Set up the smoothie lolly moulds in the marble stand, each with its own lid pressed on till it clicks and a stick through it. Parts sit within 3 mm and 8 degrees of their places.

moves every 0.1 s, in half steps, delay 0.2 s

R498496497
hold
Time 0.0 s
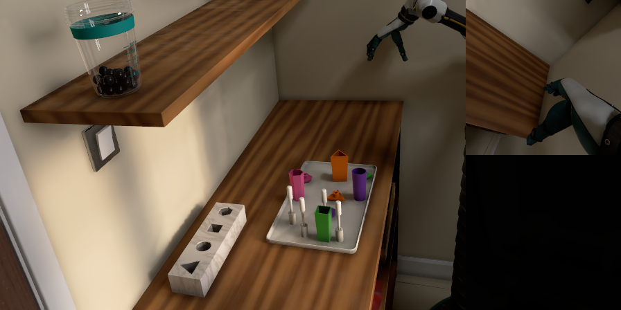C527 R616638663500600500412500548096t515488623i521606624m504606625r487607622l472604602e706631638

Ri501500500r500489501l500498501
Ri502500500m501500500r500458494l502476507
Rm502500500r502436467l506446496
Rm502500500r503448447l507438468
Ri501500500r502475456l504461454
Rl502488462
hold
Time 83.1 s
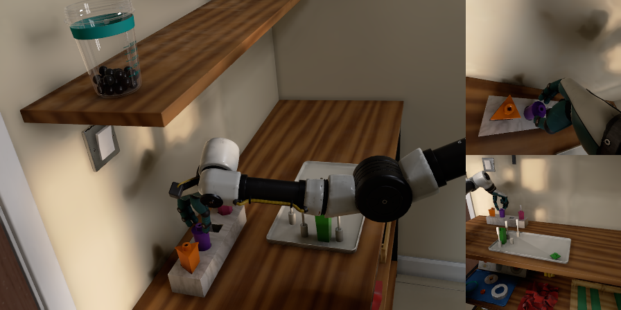C527 R459660479500600501433500574034t515523624i524571625m506572625r490541561l478540555e552623437

Rr500500502
Rr500500501
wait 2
R502478496t500503499
R506462498t501509498i499497499m500497499r500500499l501501499
R527460503500494500500t500503499i499499500m500499500r500500501l501500500
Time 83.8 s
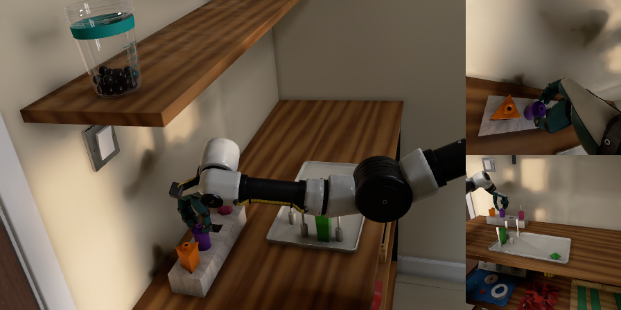C527 R459660479501600501433500574033t515523625i524570625m506571625r490540566l478539559e552623437

R554472510500490500500t501507499i499497500m500497499r500500499l501500499
R576484516500482500500t501511497i499495499m500494498r500500497l500500497
R588490520500478500500t499497501i501499500m500499500r500500501l500500501
R598494523500474500500t499498501i501500500m500500501r500500501l500500501
R602496522499474498500t499491502i501502501m500503502
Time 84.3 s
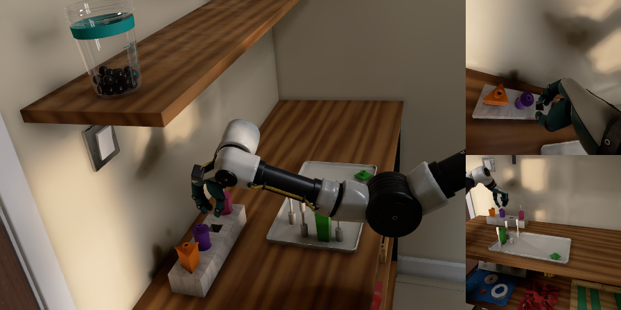C527 R473653483500600501425499566016t516535622i523565624m506565623r490540564l479539557e560636439

R605496523499474498500i500501501m500501501r500500501l500500501
R605496523499474498500
R606496524499474498500
R606494524499474498500
R600496522499474498500
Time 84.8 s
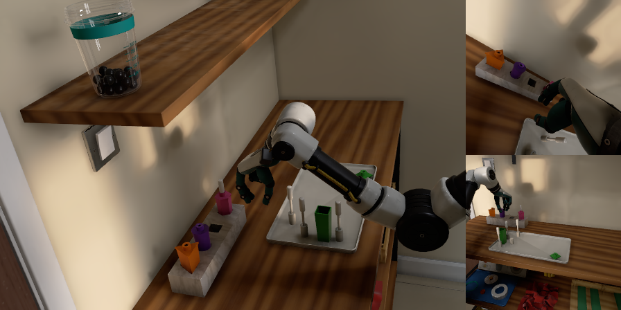C527 R497653489499600501413499549027t515526624i524568626m506568625r490540566l479539560e574650447

R585498518499474498500
R565502512499480498500
R546506506
R527508503
hold
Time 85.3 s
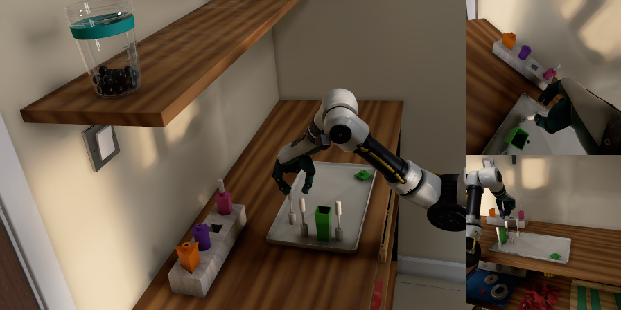C527 R518653494500600501405500531027t515526624i524568626m506568625r490540566l479539560e597657467

hold
hold
R502496499
hold
R504496499
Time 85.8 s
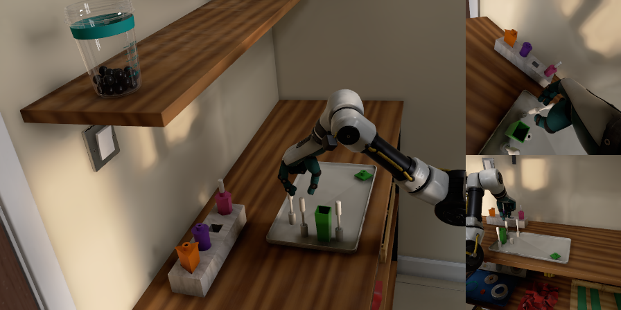C527 R520654495500600500405500531027t515526624i524568626m506568625r490540566l479539560e602657471

R508492504
R513490511
R514496512
R511502509
R507502503
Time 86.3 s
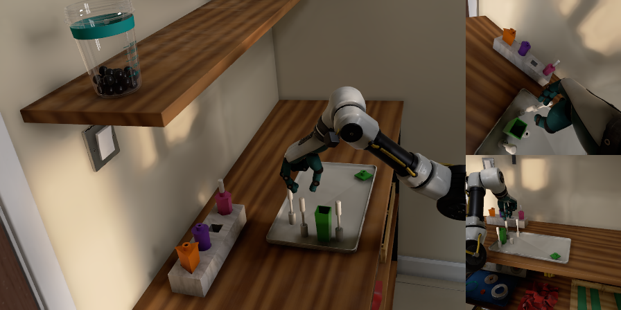C527 R522654497500600500405500531027t515526624i524568626m506568625r490540566l479539560e606655475

hold
hold
hold
hold
hold
R499498498
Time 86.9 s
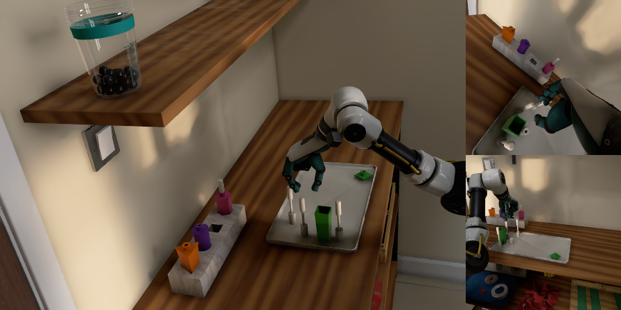C527 R523654498500600500405500531027t515526624i524568626m506568625r490540566l479539560e607655476

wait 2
R502494499i500498500m500499500
R507492507t500502500
R513488515t501507499i500496499m500496499r500500498l500500498
R516494515t500501500i500498500m500499500r500500499l500500499
R514500512t500507499i499495499m500496499r500500498l500500499
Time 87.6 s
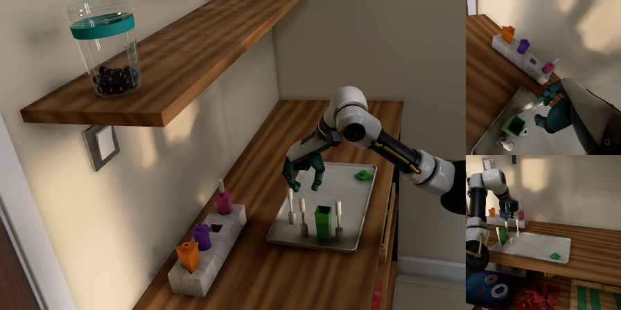C527 R523654499500600500405500531025t515527624i524566626m506567625r490540566l479539560e610653479

R506502505t499500500i500499500m500499500r500500501l500500501
Rt500507499i500497499m500496499r500500499l500500499
R500498497t500497501i501502501m500501501r500500501l500500501
R500498497
R499498496t500492501i500506501m500505501
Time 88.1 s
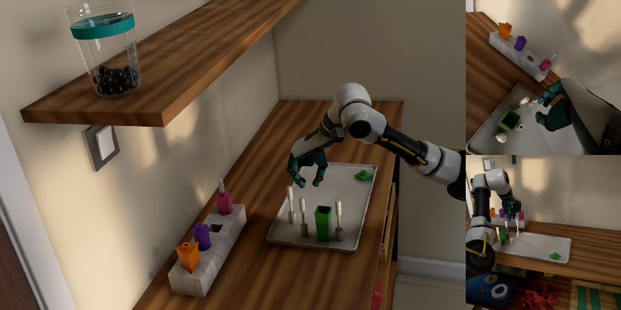C527 R525654502500600500405500531014t515533623i524562625m506563624r490540565l478539559e613652482

R488494484
R478492469
R473496463
R475502466500500500500
R485502479
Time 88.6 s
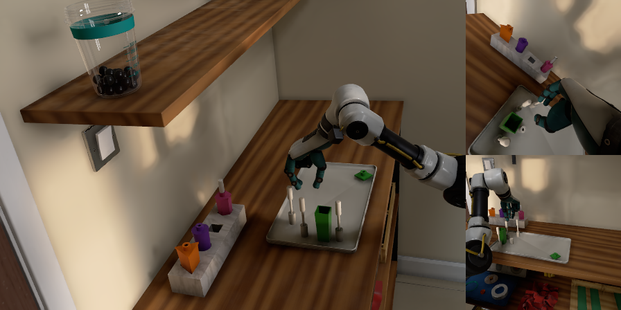C527 R523654498500600500405500531027t515526624i524568626m506568625r490540566l478539560e606655475

hold
hold
hold
R502512499
R500526497t500505500i500493500m500495500
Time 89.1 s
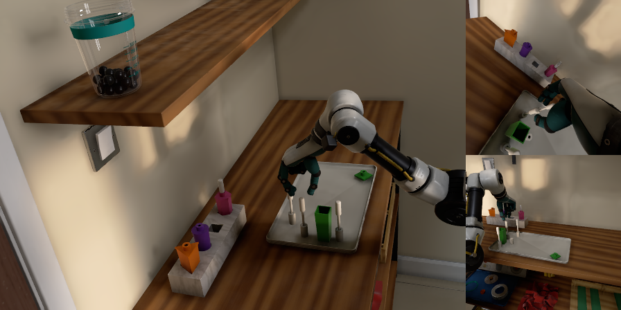C527 R520655495500600500405500531027t515526624i524568626m506568625r490540566l478539560e602657471

R500532497
R502528499i500493499m500495500
R502516499t500504500i500493499m500495500
Rt500503500i500494500m500495500
R500498497t500503500m500495500
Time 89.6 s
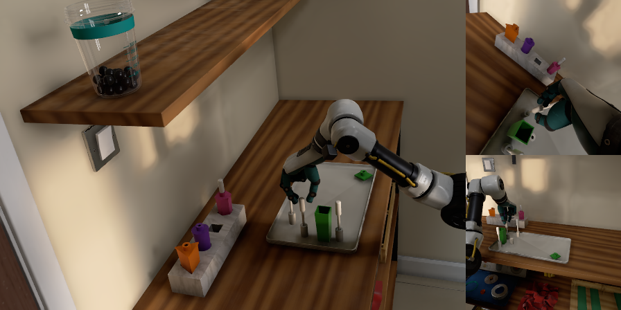C527 R520661495500600500405500531017t515530624i524561626m506563625r490540566l478539560e605659469

Rt500504500i500495500m500494500
Rt500504500i500494500m500495500
R500494497t500499500i500499499m500494499
R500476497t500502499i499497499m500499499
R500456497r500500499l501500499
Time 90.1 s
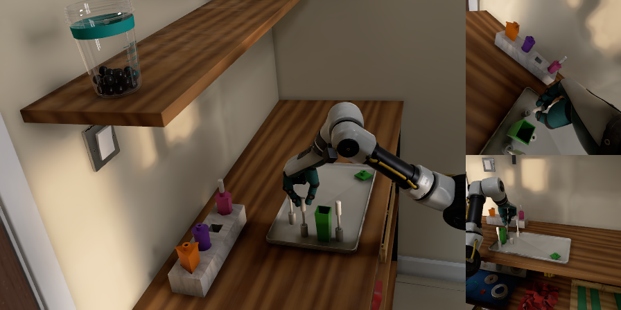C527 R520662495500600500405500531006t515533625i525554627m506555626r490540566l478539560e606659469

R500444497t500504499l501500498
R500448497r500501498
R500468497
R500486497
hold
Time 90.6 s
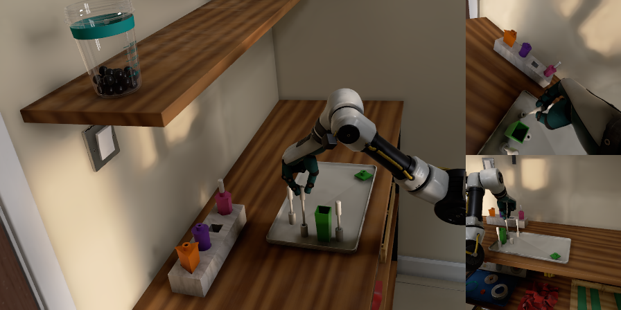C527 R520652495500600500405500531006t515533624i524554626m506555625r490540564l479539558e601656472

hold
R477488492498504501500
R451480486497508500500
R426472480494512499500
R414470476493514497500
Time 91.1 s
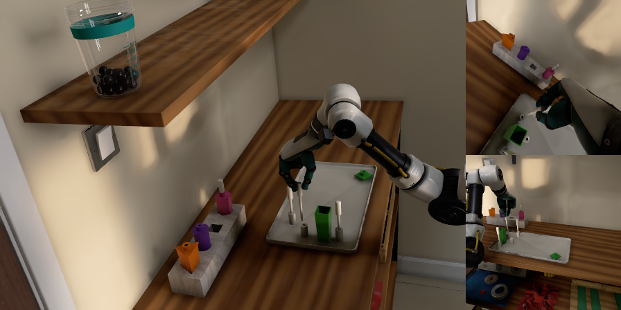C527 R517651494499600499406500533006t515533624i524554626m506555625r490541564l479539558e599655471

R406466476493516497500
R406466476494516499500
R406464476494516499500
R408466478493516500500
R406464476493516500500
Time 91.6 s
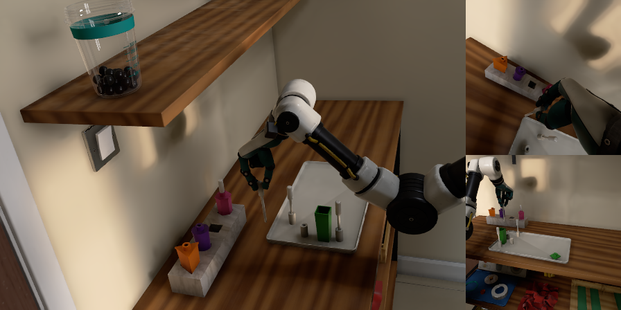C527 R494643489501600492411505545006t515533624i524554626m506555625r490541564l479539558e572646455

R406466476494516499500t502503500
R405466475494516499500
R412468477493516500500
R424472481494514502500
R439476487497512502500
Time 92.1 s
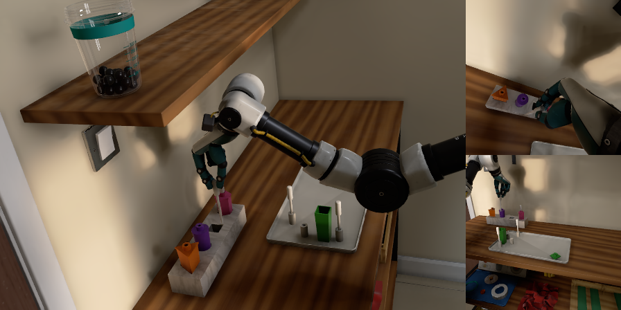C527 R467635482502599484418511557006t515533625i524554626m506555625r490541564l479539558e552620446

R466486490498508501500
hold
hold
hold
hold
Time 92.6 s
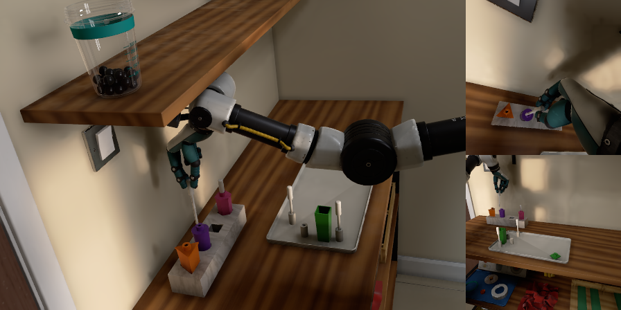C527 R458632480501598482422512561006t516533625i524554626m506555625r490541564l479539558e548608445

hold
hold
R503496498
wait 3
R504496495506500501500t500503499
R504496495513498501500
R504496495517498500500
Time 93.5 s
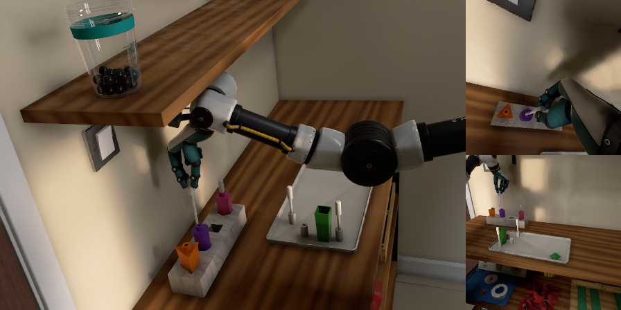C527 R459632480500598483422511561006t515533625i524554626m506555625r490541564l479539558e548608445

R504496495516498498500
R504496495510500500500
hold
hold
hold
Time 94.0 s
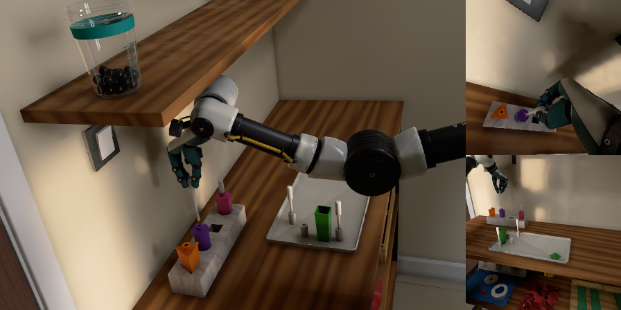C527 R459632480500600494421504562006t515533625i524554626m506555625r490541564l479539558e548612442

R502506499
R502514499501500502500
R502518499
R500514497501500502500
R502512496
R502512496
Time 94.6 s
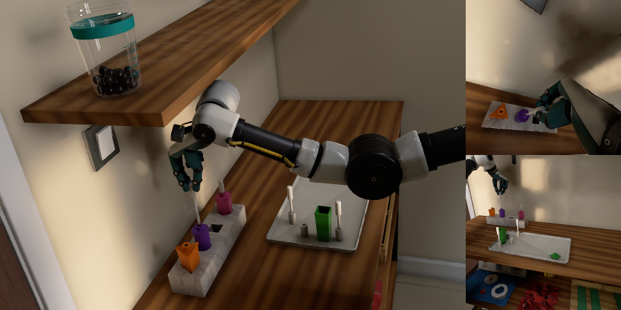C527 R459635480499600494421503562006t515533625i524554626m506555625r490541564l479539558e549614442

R502506496
hold
hold
hold
R503510498
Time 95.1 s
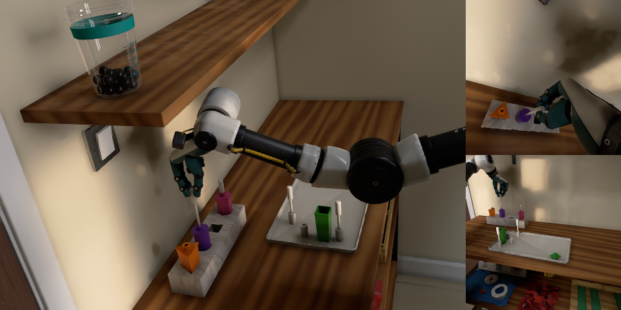C527 R459638480499600494421503562006t515533625i524554626m506555625r490541564l479539558e549616442

R503526498
R503546498
R502552499
R500550497
R502540496
R502528496
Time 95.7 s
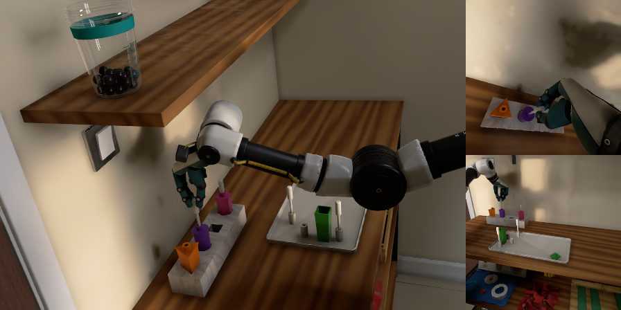C527 R459648480499600494421503562006t515533625i524554626m506555625r490541564l479539558e551621441

R503518498
R503508498
hold
hold
Rt500502499i500498499
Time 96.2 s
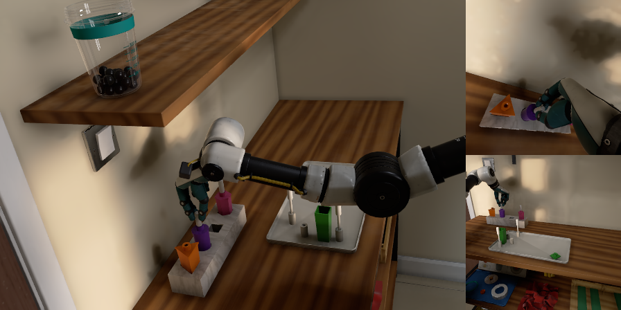C527 R459654480499600494421503562006t515533624i524554626m506555625r490541564l479539558e552623441

Rt500501500i500499500
Rt500499500i500501500m500501500
Rt500497500i500504500m500504500
Rt500495500i500506500m500506500
Rt500490500i499517500m500512500r500500501l500500501
Rt500495500i499512499
Ri499507499r500500502l500500502
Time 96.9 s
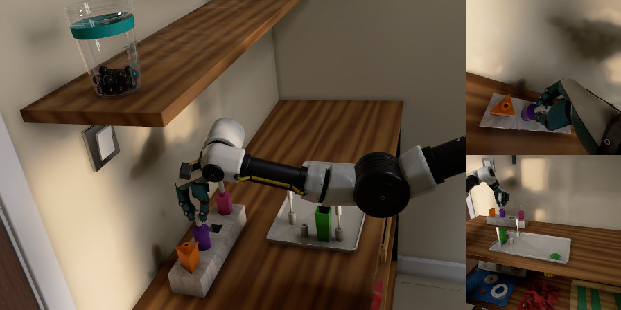C527 R459654480499600494421503562018t515528625i524561626m506561625r490541564l479539558e552623441

Rl500500501
hold
hold
Rr500499500
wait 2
R500478497
R503460498
R522446499
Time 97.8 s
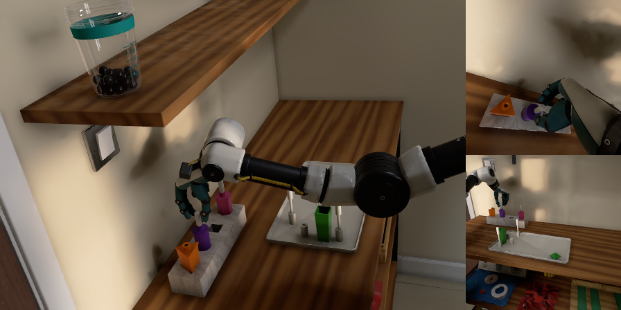C527 R459654480499600494421503562028t515525624i523568625m506568625r491540566l479539559e552623441

R544452500
R571470503503496500500
R592490505503492500500
R605504505502492499500
R605506505502492499500
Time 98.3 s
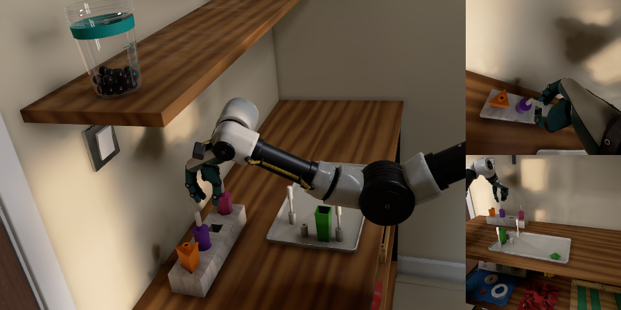C527 R469644481498600496420501560028t515526624i523568625m506568625r491540566l479539559e555628441

R607508504503492498500
R607508504502494496500
R607508504500494497500
R606508507502494499500
R608508506503492498500
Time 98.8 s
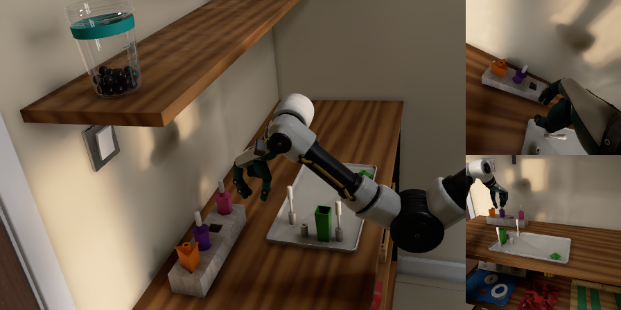C527 R496647483499600497417501556028t515526624i523568625m506568625r491540566l479539559e570647443

R607508504502492499500
R607508504502494499500
R606508507502494499500
R600510504500494497500
R590512504500494497500
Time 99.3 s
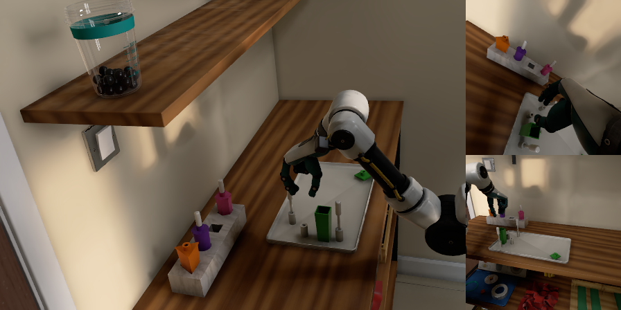C527 R525650486499600500413499550028t515526624i523568625m506568625r491540566l479539559e596661457

R564516500500494497500
R538520497
R515514494
R504506495
hold
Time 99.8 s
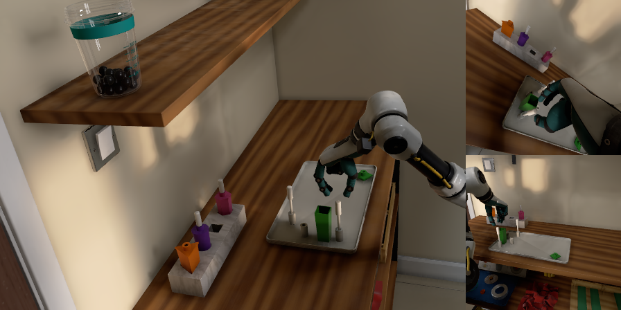C527 R540654487500600500412500547028t515526624i523568625m506568625r491540566l479539559e620661471

R499498498
R499498498
R499510498
R498526497t500505500i500496500m500496500
R498534497
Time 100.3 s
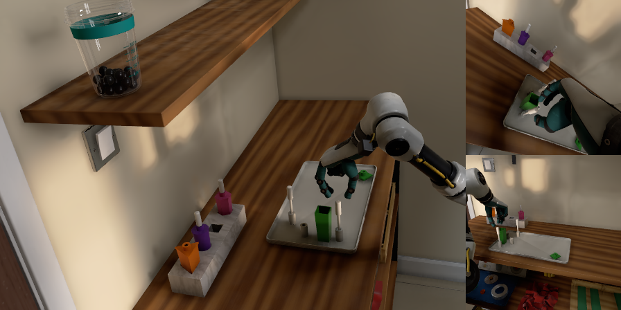C527 R540655487500600500412500547028t515526624i523568625m506568625r491540566l479539559e621660472

R499532498t500505500i500496500m500496500
R500520497t500504500i500496500m500495500
Rt500504500i500496500
Rt500504500i500495500m500495500
Rt500505500i500495500m500495500
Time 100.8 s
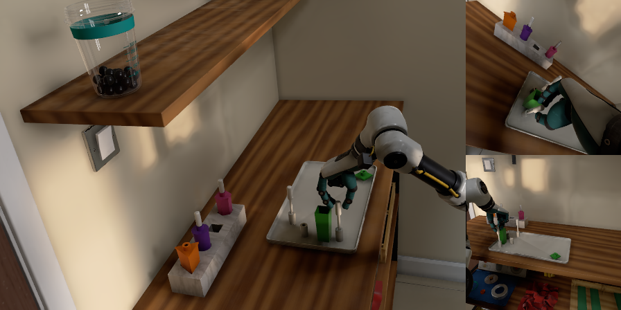C527 R540662487500600500412500547015t515532624i523562625m506561625r491540566l479539559e624663468

Rt500505500i500495500m500495500
R499494498t500505500i500495500m500495500
R499478498t500500499i501500500m500495500
R499458498t500503499i500498499m500499499
R499448496m500501499r499501499l500500499
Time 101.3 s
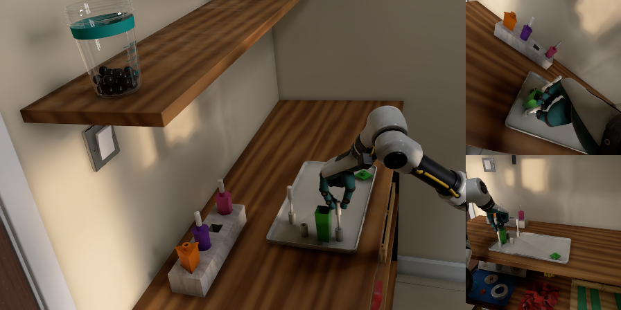C527 R540662487500600500412500547006t515536625i524558626m506556626r491540566l479539559e624663468

R499450496r499501498
R498466497l500501498
R499482498
hold
R500498497
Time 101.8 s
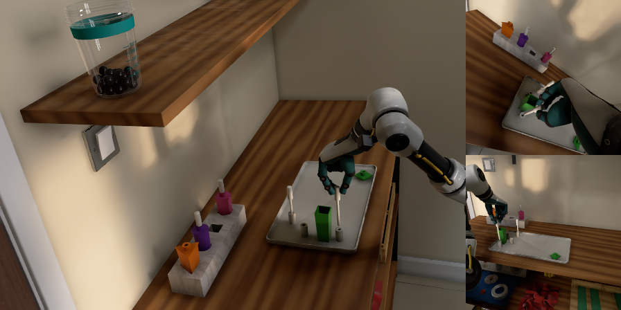C527 R540651487500600500412500547006t514536625i524558626m506557625r490541564l478540558e618659473

R499496496
R498480494500496500500
R495462494500490500500
R491446494500486500500t502503499m500499499
R484438495500480500500
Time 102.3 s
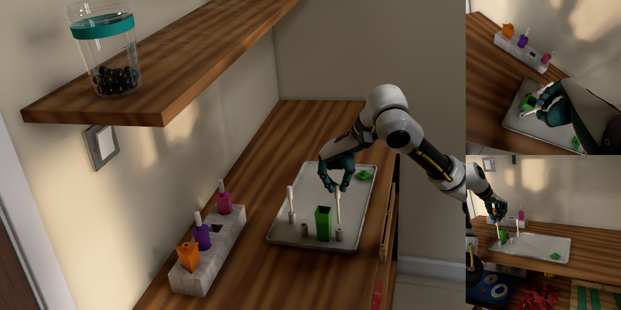C527 R540648487500600500410500544006t514536625i524558626m506557625r490541564l478540557e617657477

R474436499500476500500
R461440504500472500500
R439458512498468501500
R418478520498464501500
R404502520500468500500
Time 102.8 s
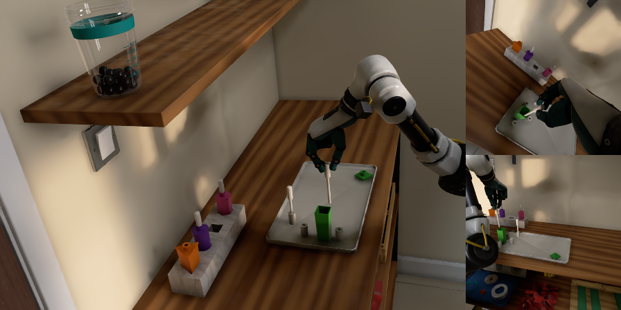C527 R531634488500600500403500523006t516536624i524558626m506556624r490541564l478540557e605647485

R398520510501478502500
R397530488
R402530467
R408520448501510502500
R411510439503522500500
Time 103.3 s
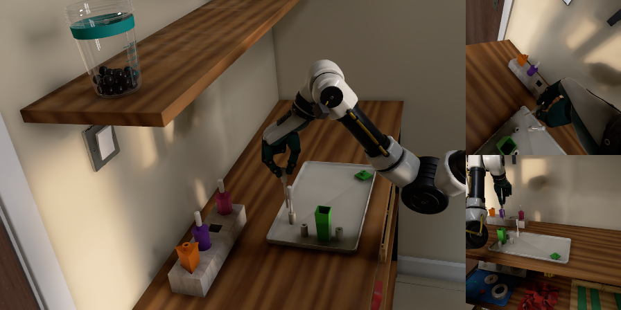C527 R506639488500600499400500506006t516536624i524558626m506556624r490541564l478540557e580647467

R409494443503530500500
R404482453503534500500
R399472467501534502500
R398466475501534502500
R404468476503528500500
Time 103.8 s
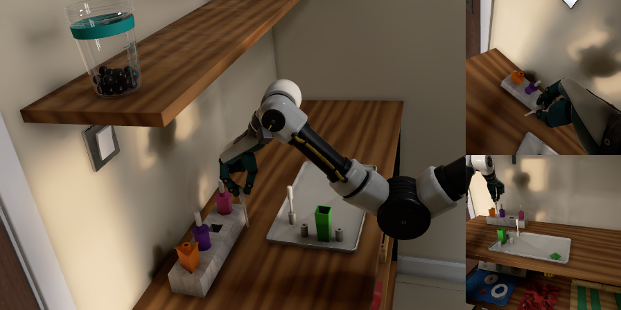C527 R484638476501600499404501527006t516536624i524558626m506556624r490541564l478540557e564641446

R408472468503522500500
R418482458502516503500
R427488454502512503500
R444494457501508502500
R461496464
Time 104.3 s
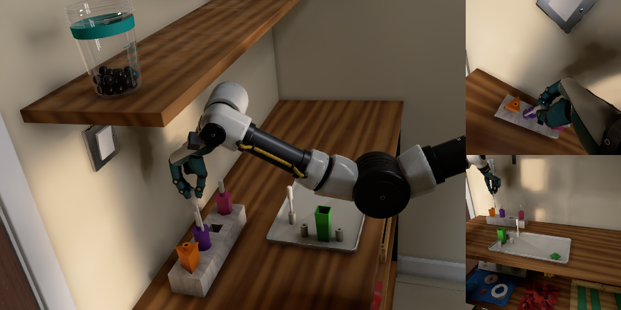C527 R458632467501600499411501545006t516536624i524558626m506556624r490541564l478540557e549617435

R482498479
R495498489501502502500
hold
hold
R504500502495500504500
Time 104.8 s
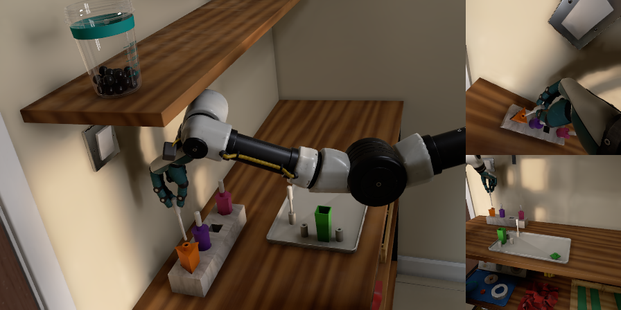C527 R453632462500600500412500547006t516536624i524558626m506556624r490541564l478540557e547611432

R504504505491500504500
R505506506488500504500
R504506505488500504500
R504510502
R504512499
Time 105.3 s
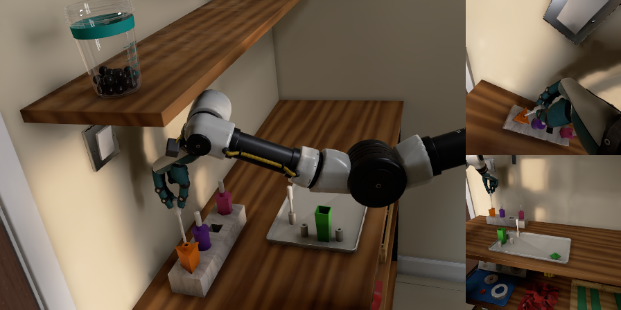C527 R453634464498600493412501547006t516536624i524558626m506556624r490541564l478540557e548612434

R502514496
R502512496t500503499m500500501
R502506496
hold
hold
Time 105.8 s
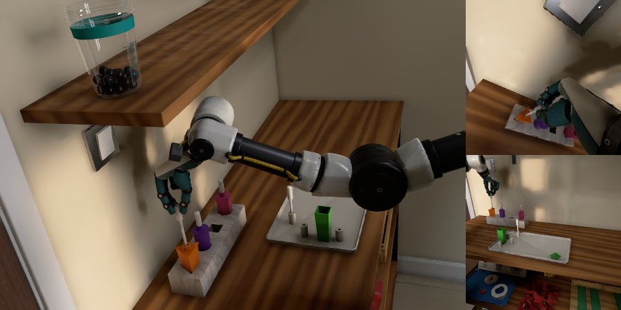C527 R453638464497600491412502547006t515536624i524558626m506557625r490541564l478540557e549615435

R502484499
R502474499
R503476498
hold
R502496496
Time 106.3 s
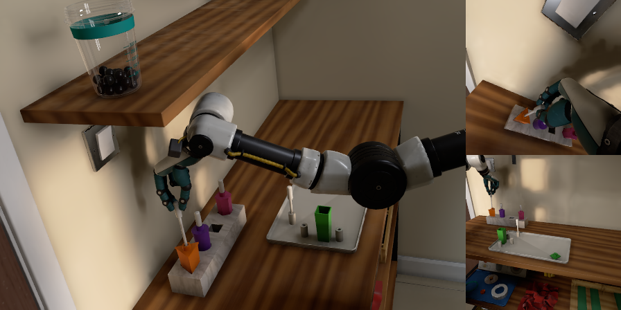C527 R453635464497600491412502547006t515536624i524558626m506557626r490541564l478540557e548614435

hold
hold
R502500499504500499500
R500504500508500501500
R500508500510500503500
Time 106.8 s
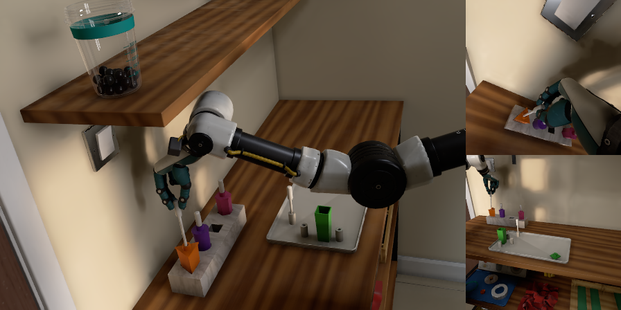C527 R453635464497600491412502547006t515536624i524558626m506557626r490541564l478540557e548614435

R500510500507500503500
R502510499
R500510497
R502512496t501502500m500498499
R502512496
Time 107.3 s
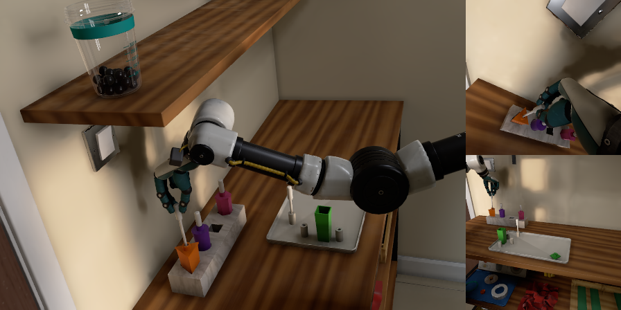C527 R453638465496600497412498547006t515536624i524558626m506557626r490541564l478540557e549616434

hold
hold
hold
R503510498
R503528498
R503546498
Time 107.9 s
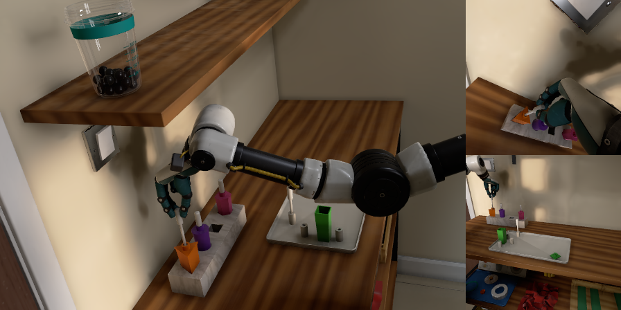C527 R453640465496600497412498547006t515536625i524558626m506556625r490541564l478540557e549617434

R502552499
R502550499
R502540499
R502530496
R502518496
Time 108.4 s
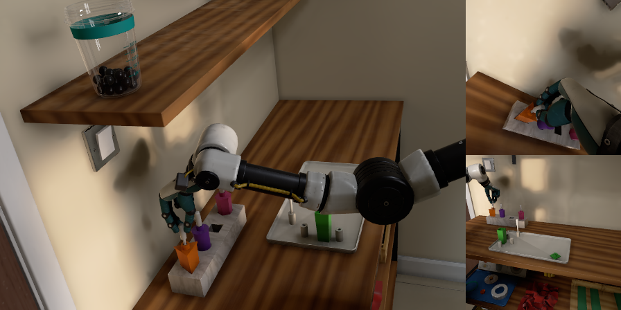C527 R453651465496600497412498547006t515536625i524558626m506556625r490541564l478540557e551622434

R503510498
R502504499t500503499m500501500
hold
hold
Rt500502499
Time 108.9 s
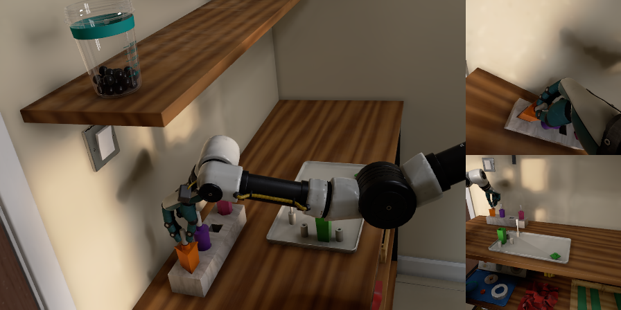C527 R453656465496600497412498547006t516536625i524558626m506556625r490541564l478540557e552624434

Rt500501500i500499500
Rt500499500i500501500m500501500
Rt500497500i500503500m500503500
Rt500495500i500506500m500505500
Rt500490500i500510500m500510500r500500501l500500501
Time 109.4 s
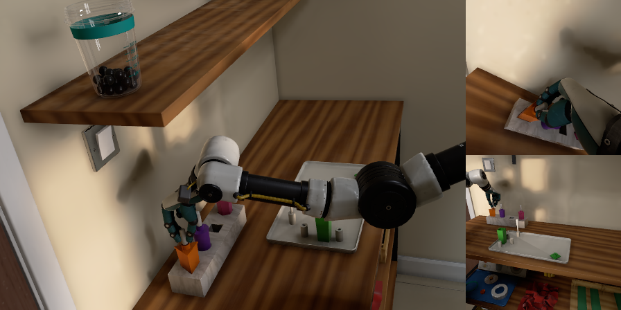C527 R453656465496600497412498547008t515535625i524558626m506557625r490541564l478540557e552624434

Rt500492500i500507500
Rt500495500r500500502
Rl501500501
hold
hold
